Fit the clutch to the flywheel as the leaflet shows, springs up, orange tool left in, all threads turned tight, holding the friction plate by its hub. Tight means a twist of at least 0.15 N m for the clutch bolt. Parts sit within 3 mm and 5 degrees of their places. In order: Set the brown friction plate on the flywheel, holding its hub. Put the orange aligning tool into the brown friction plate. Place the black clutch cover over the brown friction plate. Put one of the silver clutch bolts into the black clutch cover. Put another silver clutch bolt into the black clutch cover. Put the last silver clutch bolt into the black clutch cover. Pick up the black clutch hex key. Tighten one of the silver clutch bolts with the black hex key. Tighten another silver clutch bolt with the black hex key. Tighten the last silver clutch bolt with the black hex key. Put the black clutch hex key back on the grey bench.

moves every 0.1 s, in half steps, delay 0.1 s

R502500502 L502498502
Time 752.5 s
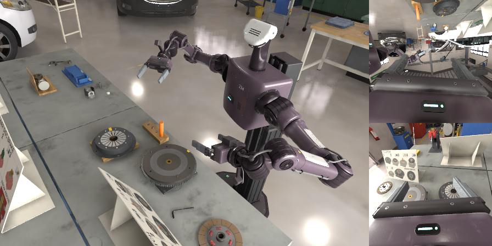C537 R466646522457538418414510550110e522660636 L527650424442525578418481446110e636660402

R502496502 L502496502
R502488502e498490500 L502488502e498486500
R502480502e500480500 L502478502e500476500
R504470504e500470500 L504470502e500466500
R504462504e498464498 L504462502e498460500
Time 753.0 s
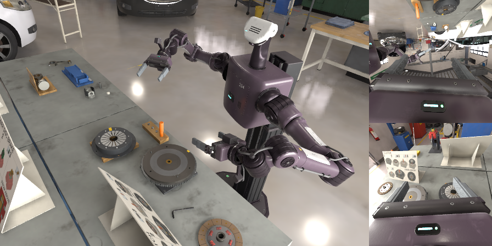C537 R466643522457538418414510550110e522657636 L527647424442525578418481446110e636657402

R502452502e496458498 L502452502e498454498
R502448502e491460493 L502448502e496454498
R502452502e492460495 L502452502e496454498
R502458502e498458498 L502456502e500454500
R502456502e498458500 L502456502e500454498
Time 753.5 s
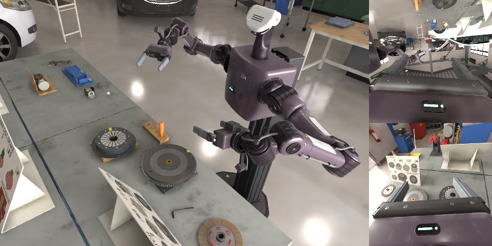C537 R466631522457538418414510550110e521646635 L527635424442525578418481446110e635646402

R504462502e498464498 L502462502e498460498
R502462504e498466498 L502462502e498460500
R502460502e498462498 L502458502e500456500
R502456502e498460498 L502456502e498456498
R502458502e500460500 L502460502e498456500
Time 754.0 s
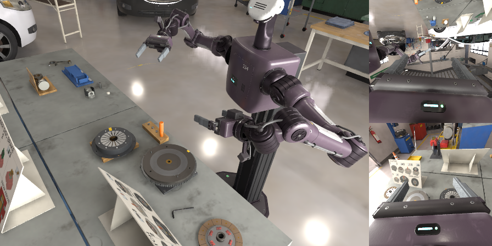C537 R466620522457538418414510550110e521635635 L527624424442525578418481446110e635635402

R502456502e498460498 L502456502e500454500
R504460504e500460500 L504458502e500456500
R504460504e500462500 L504460502e498458500
R502458502e498460498 L502456502e498454498
R502456502e496458498 L502454502e498452498
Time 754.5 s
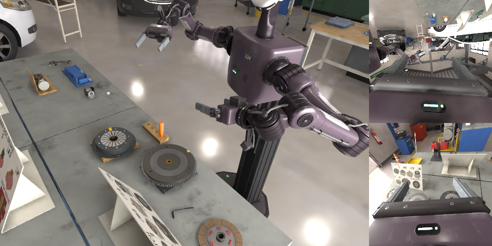C537 R466607522457538418414510550110e521623635 L527611424442525578418481446110e635623402

R502456502e498460498 L502456502e500454498
R502460502e498462498 L502460502e500458500
R502460504e498464498 L504460502e498458500
R502460504e500462500 L504458502e498456500
R504462502e502460502 L502462502e500456500
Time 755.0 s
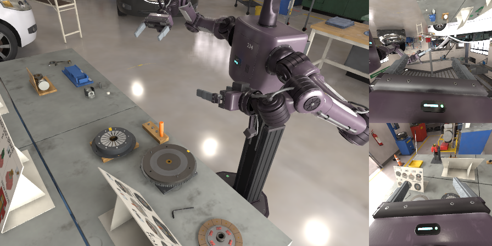C537 R466595522457538418414510550110e521612635 L527599424442525578418481446110e635611402

R504470502e506464502 L502472502e502460500
R504482504e504478502 L502480502e500472500
R502492502e500492500 L502490502
hold
hold
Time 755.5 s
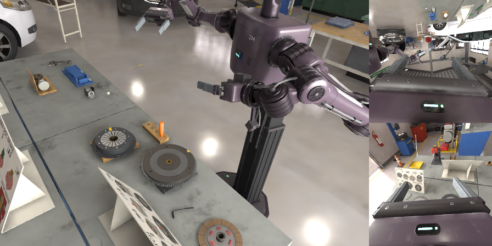C537 R466590522457538418414510550110e522604636 L527594424442525578418481446110e636604402

hold
R504496504
hold
B502497505
B505490515
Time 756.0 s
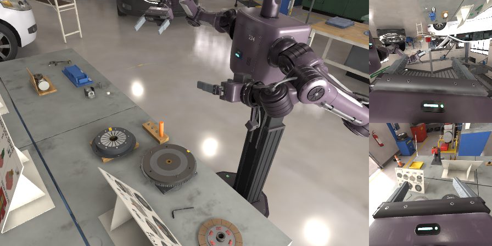C537 R466590522457538418414510550110e522603636 L527594424442525578418481445110e636604402

B509482527
B514475538
B518468548
B522462557
B525458565
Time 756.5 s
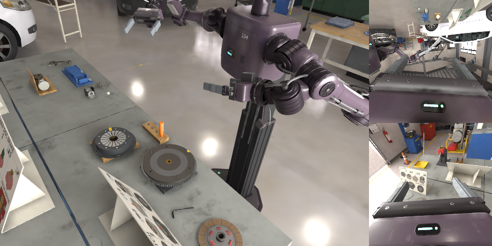C537 R456590512469538413408510538110e500603633 L531594424432525569427481435110e640603414

B527455571
B528454574
B529453575
B528453574
B527454571
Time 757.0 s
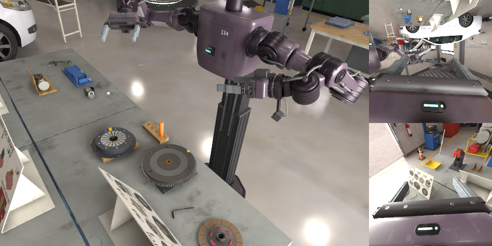C537 R441590489494538408401510510110e451604618 L537594425416525547448481417110e645603445

B525458566
B522462560
B519467552
B515473542
B511480531
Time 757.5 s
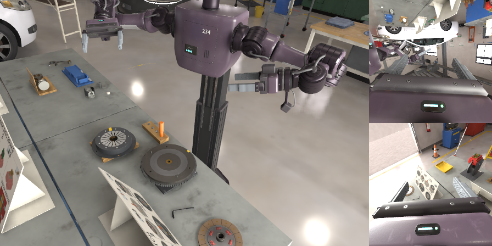C537 R433590467516538409401510487110e412603593 L542594427407525527468481407110e643604474

B507487519
B503495508
hold
hold
hold
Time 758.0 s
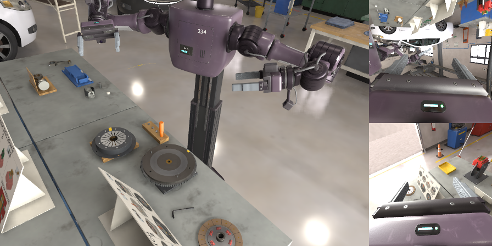C537 R433590462520538410402510482110e403603585 L543594428406525522473481406110e641604481

hold
hold
hold
hold
hold
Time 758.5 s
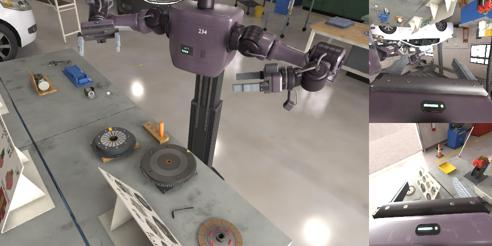C537 R433590462520538410402510482110e403603585 L543594427406525522473482406110e641603481

hold
hold
Re499490506
Re501476516
R500500504500500500460e502470520 L500498504500500500460
